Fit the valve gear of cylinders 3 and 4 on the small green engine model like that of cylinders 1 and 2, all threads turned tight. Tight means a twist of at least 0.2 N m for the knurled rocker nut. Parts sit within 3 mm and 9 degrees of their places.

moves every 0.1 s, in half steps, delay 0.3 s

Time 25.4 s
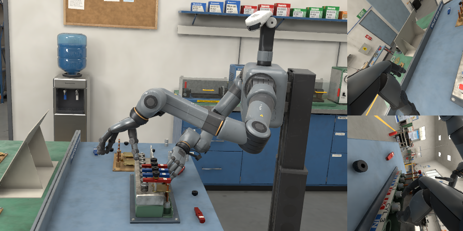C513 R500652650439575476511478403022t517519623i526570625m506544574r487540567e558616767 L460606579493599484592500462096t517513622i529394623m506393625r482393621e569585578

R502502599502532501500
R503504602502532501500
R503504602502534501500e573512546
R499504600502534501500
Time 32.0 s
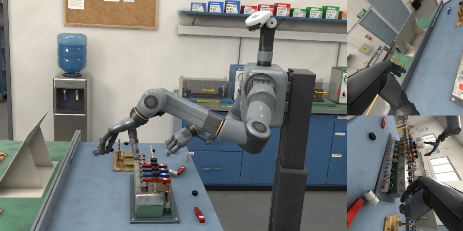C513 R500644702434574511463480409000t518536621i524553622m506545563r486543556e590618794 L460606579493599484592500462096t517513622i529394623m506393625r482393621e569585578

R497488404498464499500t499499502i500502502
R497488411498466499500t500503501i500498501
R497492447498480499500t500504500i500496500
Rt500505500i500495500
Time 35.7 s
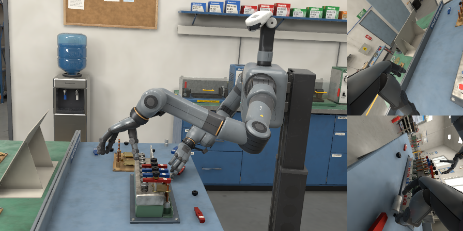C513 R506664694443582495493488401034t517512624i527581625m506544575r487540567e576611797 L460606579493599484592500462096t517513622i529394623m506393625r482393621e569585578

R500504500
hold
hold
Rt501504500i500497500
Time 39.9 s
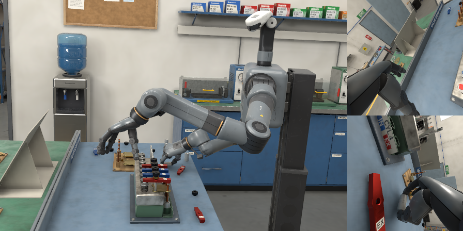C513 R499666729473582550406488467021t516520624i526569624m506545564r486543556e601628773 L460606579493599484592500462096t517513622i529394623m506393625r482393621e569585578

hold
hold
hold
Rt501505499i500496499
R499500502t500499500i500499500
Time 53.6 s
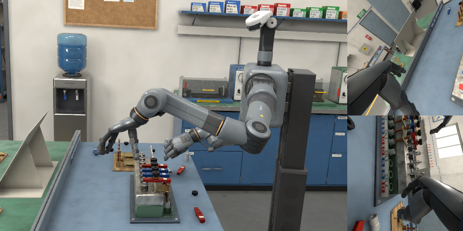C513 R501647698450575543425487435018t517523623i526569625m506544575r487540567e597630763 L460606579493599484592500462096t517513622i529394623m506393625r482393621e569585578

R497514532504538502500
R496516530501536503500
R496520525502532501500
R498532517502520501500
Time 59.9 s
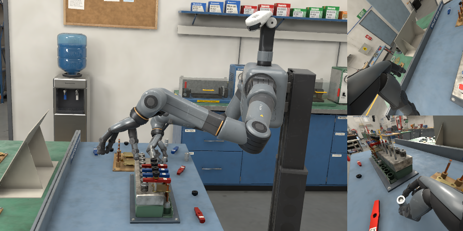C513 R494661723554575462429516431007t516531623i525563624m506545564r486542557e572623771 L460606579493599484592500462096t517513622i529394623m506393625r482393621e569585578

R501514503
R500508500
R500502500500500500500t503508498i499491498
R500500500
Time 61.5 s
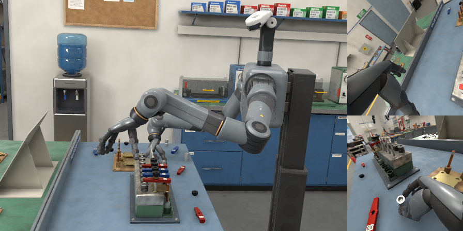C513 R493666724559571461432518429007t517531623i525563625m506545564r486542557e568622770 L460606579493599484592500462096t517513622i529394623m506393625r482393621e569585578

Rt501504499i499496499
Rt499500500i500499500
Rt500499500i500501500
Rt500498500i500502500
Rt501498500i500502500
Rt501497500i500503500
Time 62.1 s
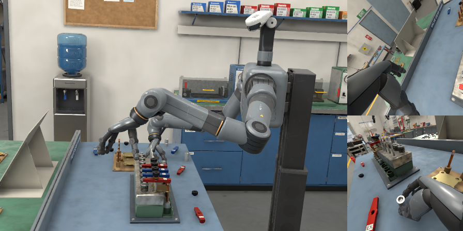C513 R493666724559571462432518429008t516530623i525563625m506545564r486542557e568622770 L460606579493599484592500462096t517513622i529394623m506393625r482393621e569585578

Rt501495500i501505500m500499504r500499504
Rm500498507r500499505
Rt500497500m500498507r500499505
Rm500500506r500499505
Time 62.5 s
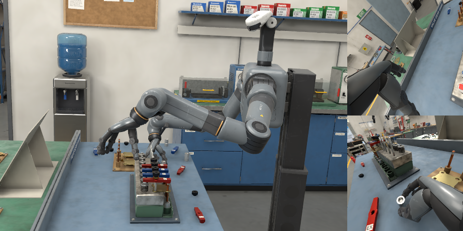C513 R493666724559571462432518429012t517527624i525566625m506545564r486542557e568622770 L460606579493599484592500462096t517513622i529394623m506393625r482393621e569585578

Rt500499500m500501505r500499505
hold
R500494500m500500502
R500484500r500500501
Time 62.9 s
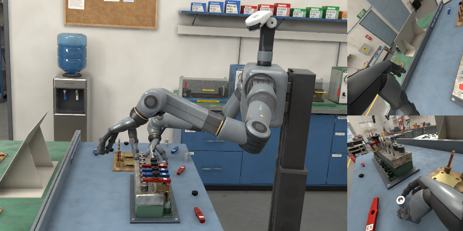C513 R493666724559571462432518429017t517523624i526570625m506543571r487541563e568622770 L460606579493599484592500462096t517513622i529394623m506393625r482393621e569585578

R500470500
R499458502501500503500
R500460500506500510500
R501474498512498521500
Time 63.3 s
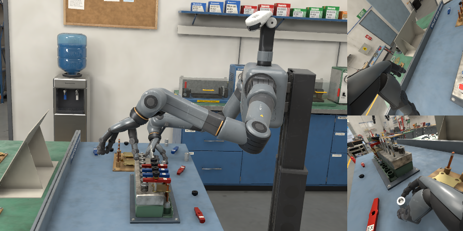C513 R493664724559571462432518429018t517523624i526570625m506544575r487540566e569622770 L460606579493599484592500462096t517513622i529394623m506393625r482393621e569585578

R504486497513496531500
R506490496514496534500
R506492496517496533500
R506492496517496533500
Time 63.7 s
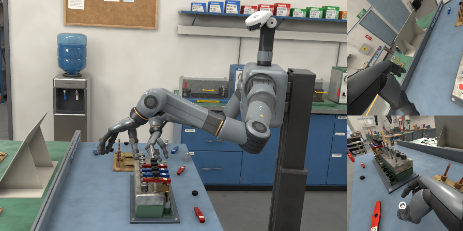C513 R493657724553578465431515429018t517523624i526570625m506544575r487540567e571622772 L460606579493599484592500462096t517513622i529394623m506393625r482393621e569585578

R504492496517496533500
R504494496517496533500
R506494496516496535500
R506494496514496534500
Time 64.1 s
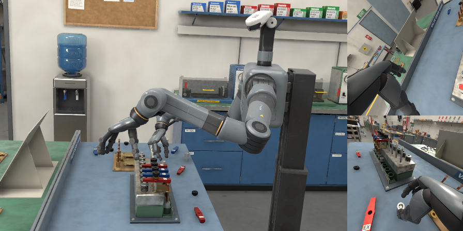C513 R493656724531592477430506429018t517523624i526570625m506544575r487540567e579624774 L460606579493599484592500462096t517513622i529394623m506393625r482393621e569585578

R508494497517496533500
R506494496517496533500
R506494496517496533500e541506498
R505494498517496533500
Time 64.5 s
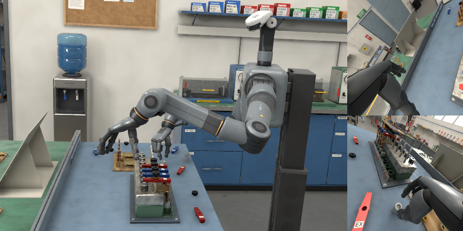C513 R494655723507599490432497427018t517523624i526570625m506544575r487540567e587626776 L460606579493599484592500462096t517513622i529394623m506393625r482393621e569585578

R506496496515496532500
R506498496514496534500
R506496496516496535500
R506496496517496533500
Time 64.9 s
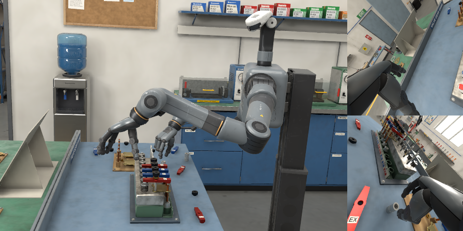C513 R494653723482598503435490424018t517523624i526570625m506544575r487540567e596627776 L460606579493599484592500462096t517513622i529394623m506393625r482393621e569585578

R506498496517496533500
R506500496517496533500
R505504498514498530500
R504512500511498523500
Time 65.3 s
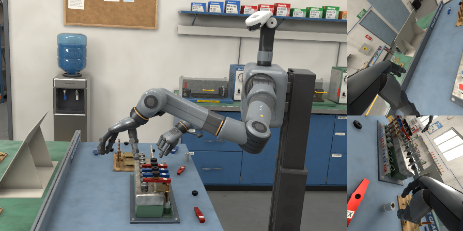C513 R494652723458590514441484421018t517523624i526570625m506544575r487540567e605627776 L460606579493599484592500462096t517513622i529394623m506393625r482393621e569585578

R503516499506498514500
R500516500
R500512500
R500506500
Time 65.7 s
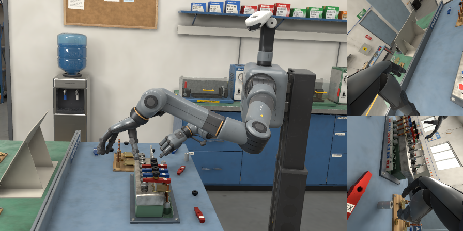C513 R495652723439577522446481418018t517523624i526570625m506544575r487540567e614627773 L460606579493599484592500462096t517513622i529394623m506393625r482393621e569585578

R500502500
hold
hold
R502508501i500499500
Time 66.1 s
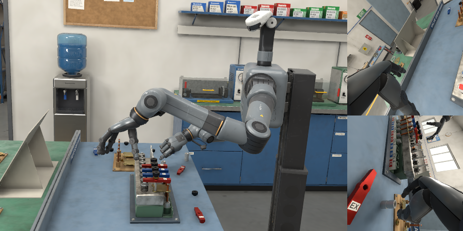C513 R495655723437575522447480418018t517523624i526570625m506544575r487540567e615627771 L460606579493599484592500462096t517513622i529394623m506393625r482393621e569585578

R502518501501500503500
R502526501
R502530501
R502526501
R500518500
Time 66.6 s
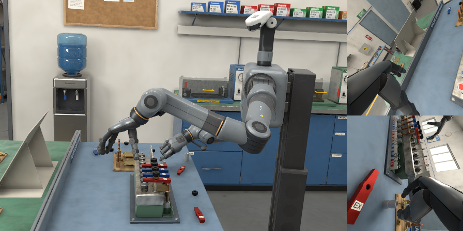C513 R495657723437574522447480418017t517523624i526570625m506544575r487540567e616627771 L460606579493599484592500462096t517513622i529394623m506393625r482393621e569585578

hold
R499502502
hold
hold
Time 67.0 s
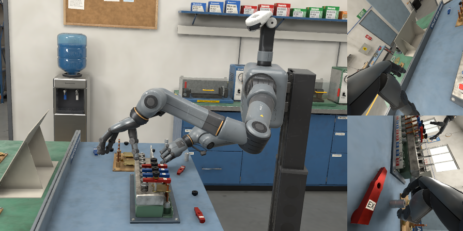C513 R495662723437574523447480418017t517523624i526569625m506544575r487540567e617627769 L460606579493599484592500462096t517513622i529394623m506393625r482393621e569585578

Rt500503500i500496500
Rt500505500i500494500
Ri500494500
Rt500504500i500494500
Rt500504500i500494500
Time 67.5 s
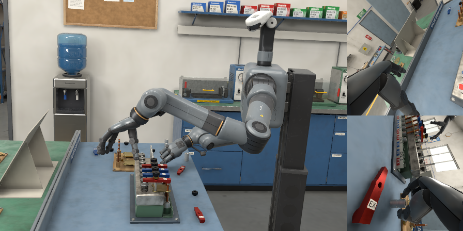C513 R495662723437574523447480418017t517523624i525569625m506544575r487540567e617627769 L460606579493599484592500462096t517513622i529394623m506393625r482393621e569585578

Rt500499500i500494500
Rt500503499i499496498
Rt501508498i500493497m500500497r500500498
R500498500t501512497i499492496r500500497
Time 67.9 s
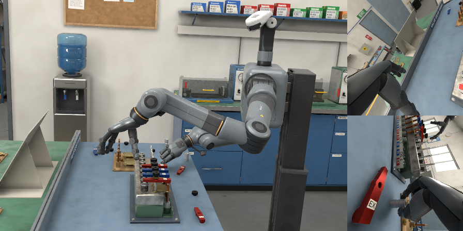C513 R495662723437574523447480418009t517527624i525562626m506544575r487540567e617627769 L460606579493599484592500462096t517513622i529394623m506393625r482393621e569585578

R500488500m500500497
R500476500i499491497m500500497r500500497
R501460498t502510498m500500497r500500497
R502448492500498500500m500500497
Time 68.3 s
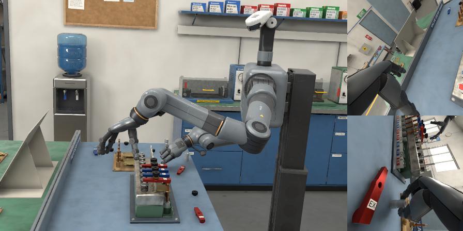C513 R495662723437574523447480418008t516527623i525560625m506544573r487540565e617627769 L460606579493599484592500462096t517513622i529394623m506393625r482393621e569585578

R504450462500488500500m500500497r500500497
R507460428500476500500
R508472408500468500500t503510498m500500497r500501497
R507478401500466500500e437502509
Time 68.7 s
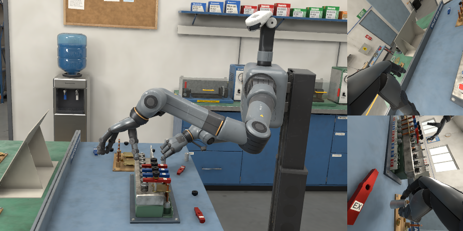C513 R495655722437574522447480417008t516528623i525560625m506544569r487540561e615627771 L460606579493599484592500462096t517513622i529394623m506393625r482393621e569585578

R508480399498466499500m500500497r500501498e432502502
R509480397498464499500e427500499
R509480397500464500500
R506480398500464500500m500501499r500501499
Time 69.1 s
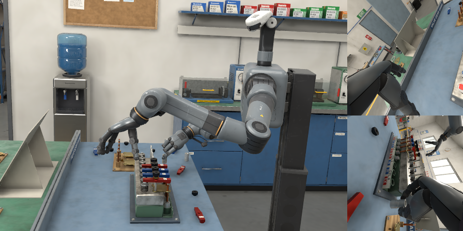C513 R496648703433574509466480408008t516528623i525560625m506544566r487541558e604627775 L460606579493599484592500462096t517513622i529394623m506393625r482393621e569585578

R505480400498464499500
R505482404498468499500
R505500424500474500500
R502518447500482500500
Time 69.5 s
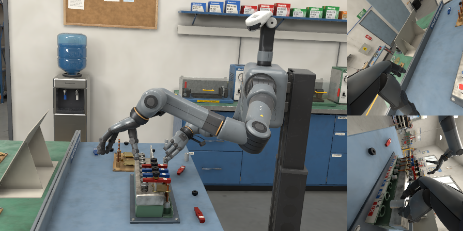C513 R498643680433574491492481402008t517528624i525560625m506544564r487542557e588627773 L460606579493599484592500462096t517513622i529394623m506393625r482393621e569585578

R494530472498490499500
R487536489e493500492
R487528500e498500495
R492516503e499500497
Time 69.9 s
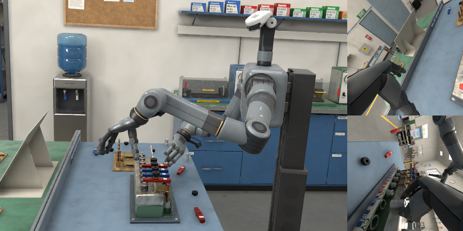C513 R498644663436574479511481402008t517528624i525560625m506545563r486543557e574624769 L460606579493599484592500462096t517513622i529394623m506393625r482393621e569585578

R497506501e498500499
R500502500e498500499
R500500500e501500498
Re501500498
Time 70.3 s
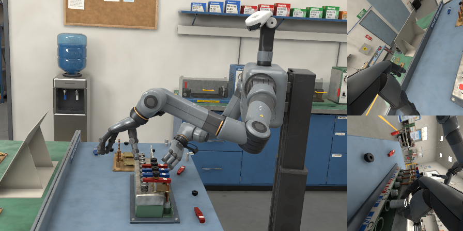C513 R496649661437574477512480403008t517528624i525560625m506545563r486543557e572624768 L460606579493599484592500462096t517513622i529394623m506393625r482393621e569585578

hold
hold
R496504500501500498500
R494508499
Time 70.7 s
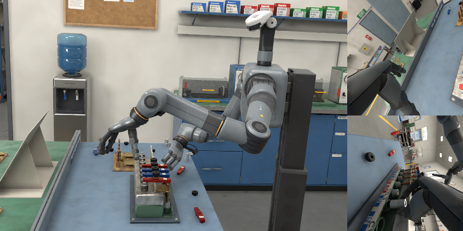C513 R496650661437574477512480403008t517528624i525560625m506545563r486543557e573624768 L460606579493599484592500462096t517513622i529394623m506393625r482393621e569585578

R496510500501500498500
R498512499
R500512500
R502514501
R500520500
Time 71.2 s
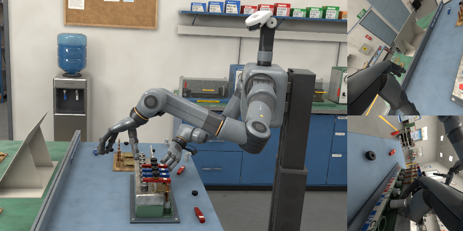C513 R495652661438575477512480403008t517528624i525560625m506545563r486543557e572624767 L460606579493599484592500462096t517513622i529394623m506393625r482393621e569585578

R500524500
R500520500
R502514501
R502506501
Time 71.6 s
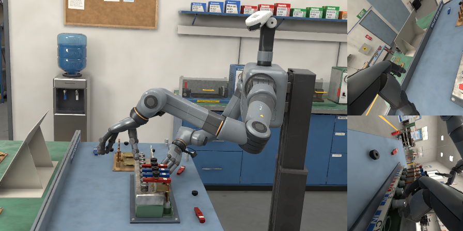C513 R495655661438575477512481403008t517528624i525560625m506545563r486543557e572624767 L460606579493599484592500462096t517513622i529394623m506393625r482393621e569585578

hold
hold
hold
R500500500t501505499i500495499
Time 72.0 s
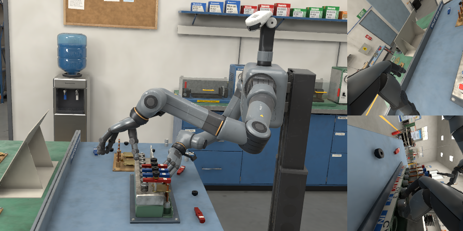C513 R495658661438575477512480403008t517528624i525560625m506545563r486543557e573624767 L460606579493599484592500462096t517513622i529394623m506393625r482393621e569585578

Rt501500500i500499500
Rt500499500i500501500
Rt500498500i500501500
Rt500498500i500502500
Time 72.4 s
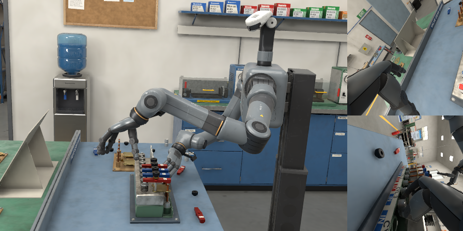C513 R495659661438575477512480403008t517528624i525561625m506545563r486543557e572624767 L460606579493599484592500462096t517513622i529394623m506393625r482393621e569585578

Rt500497500i500503500
Rt500494500i501507500m500499504r500499504
Rt500494500m500500506r500498506
Rt500497500m500501507r500498507
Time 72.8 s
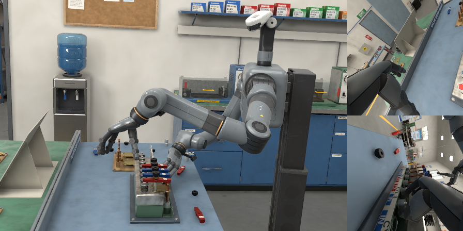C513 R495659661438575477512481403011t517526624i525563625m506545563r486543557e572624767 L460606579493599484592500462096t517513622i529394623m506393625r482393621e569585578

Rm500500506r500499505
R504494502t500501500m500499505r500500504
R510486503m500499504
R519474503t500502500r500500502
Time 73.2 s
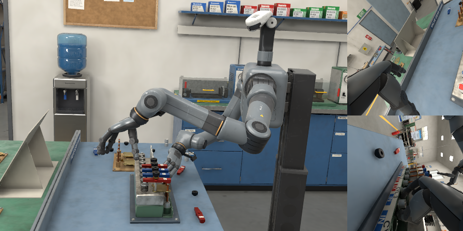C513 R495659661438575477512480403020t517521624i526569625m506545569r487541562e572624767 L460606579493599484592500462096t517513622i529394623m506393625r482393621e569585578

R526458502
R523446512500502500500
R512442526500508500500
R502454550500516500500e538508514
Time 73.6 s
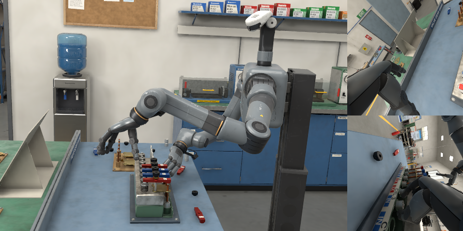C513 R497656661438575477512480403019t517522624i526570625m506544574r487540566e574624768 L460606579493599484592500462096t517513622i529394623m506393625r482393621e569585578

R498478580500526500500
R497498599500534500500
R498502606500536500500
R498502606500536500500
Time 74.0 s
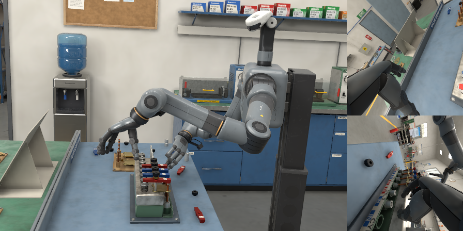C513 R500644667436575481506480402018t517523624i526570625m506544575r487540567e579625771 L460606579493599484592500462096t517513622i529394623m506393625r482393621e569585578

R496504606502536501500
R495504605502536501500
R496504606502536501500
R495504607502536501500e570496490
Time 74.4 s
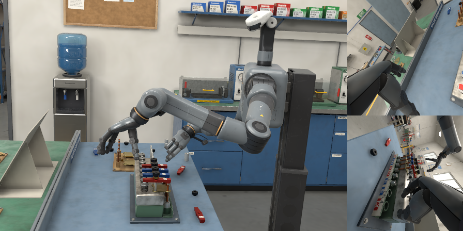C513 R500644691434575497481480404018t517523624i526570625m506544575r487540567e596627776 L460606579493599484592500462096t517513622i529394623m506393625r482393621e569585578

R495502607502536501500
R495504605500536500500
R495502605500536500500
R494502606502536501500
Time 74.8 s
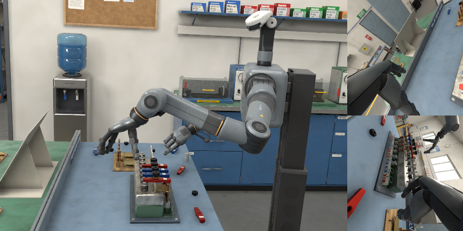C513 R499645714436575515456480412018t517523624i526570625m506544575r487540567e612626776 L460606579493599484592500462096t517513622i529394623m506393625r482393621e569585578

R494504606502536501500
R494504606502538501500
R494502606500536500500
R494502606500536500500
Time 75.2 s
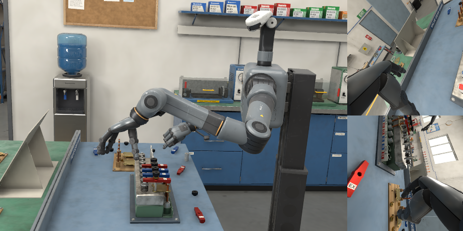C513 R498645738442575532435480427018t517523624i526570625m506544575r487540567e622624774 L460606579493599484592500462096t517513622i529394623m506393625r482393621e569585578

R494504606502536501500
R492502606502536501500
R492502606502536501500
R491502607502536501500
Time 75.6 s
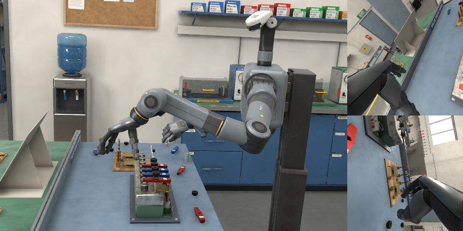C513 R498646762453575546417480447018t517523624i526570625m506544575r487540567e625624769 L460606579493599484592500462096t517513622i529394623m506393625r482393621e569585578

R494502606500536500500
R494502606500536500500e467506512
R492502606500536500500e462504521
R491502598502532501500
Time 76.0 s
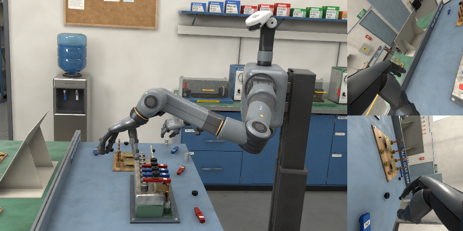C513 R497646786466575557406480471018t517523624i526570625m506544575r487540567e622626765 L460606579493599484592500462096t517513622i529394623m506393625r482393621e569585578

R494508584502528501500
R495520558502520501500
R498534526
R500536504500502500500
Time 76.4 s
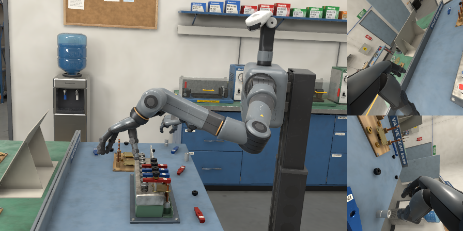C513 R496647809482575564402480496018t517523624i526570625m506544575r487540567e615627768 L460606579493599484592500462096t517513622i529394623m506393625r482393621e569585578

R501526498e504500506
R500514500e504498513
R500508500e503498508
hold
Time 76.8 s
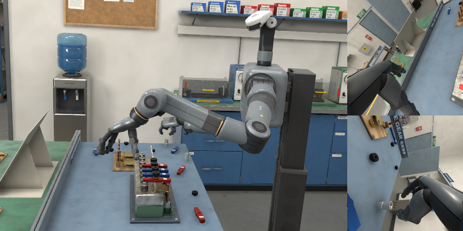C513 R496653817488575565402480505018t517523624i526570625m506544575r487540567e611628767 L460606579493599484592500462096t517513622i529394623m506393625r482393621e569585578

R500500500
hold
hold
hold
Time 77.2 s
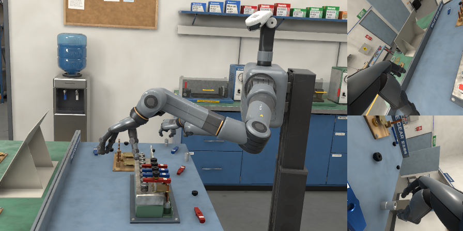C513 R496655817488575565402480505018t517523624i526570625m506544575r487540567e612628768 L460606579493599484592500462096t517513622i529394623m506393625r482393621e569585578

R504508502
R506516501501500498500
R504524500
R502528501
R502524501
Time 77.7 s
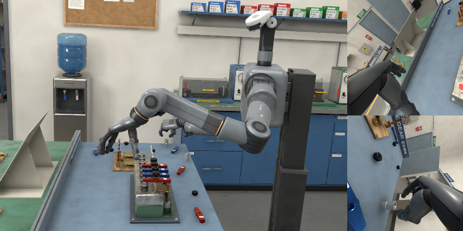C513 R496656817488575565402480505018t517523624i526570625m506544575r487540567e612628768 L460606579493599484592500462096t517513622i529394623m506393625r482393621e569585578

R500516500
R500508500
hold
hold
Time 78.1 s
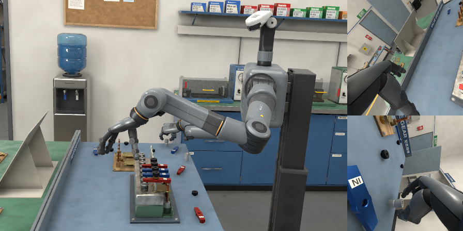C513 R497661817489575566402481505018t517523624i526570625m506544575r487540567e612628767 L460606579493599484592500462096t517513622i529394623m506393625r482393621e569585578

hold
Rt500505500i499494500
hold
Rt500505500i499493500
Rt500504500i499493500
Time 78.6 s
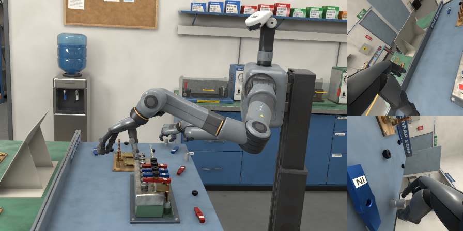C513 R497662817489575566402481505017t517523624i526570625m506544575r487540567e612628767 L460606579493599484592500462096t517513622i529394623m506393625r482393621e569585578

Rt500504500i499493500
Rt500501500i500496499
Rt501506498i500494497m500500499r500500499
Rt501511497i499491496m500500497r500500497
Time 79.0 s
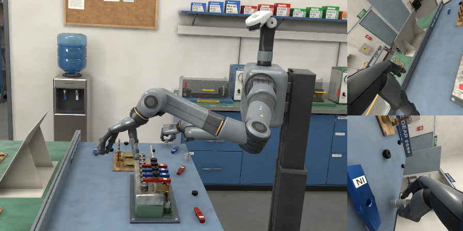C513 R497662817489575566402481505009t517528624i525562626m506544575r487540567e612628767 L460606579493599484592500462096t517513622i529394623m506393625r482393621e569585578

R500494500
R500484500t502511497i499490497m500500497r500500497
R500468500m500500497r500500497
R499450497m500500497r500500497
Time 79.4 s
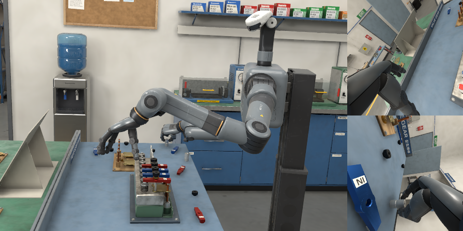C513 R497662817489575566402481505008t516528623i525560625m506544573r487540565e612628767 L460606579493599484592500462096t517513622i529394623m506393625r482393621e569585578

R501448476500492500500m500500497r500500497
R502462443500480500500
R505478415500470500500t503510498m500500497r500501497
R507486401500464500500
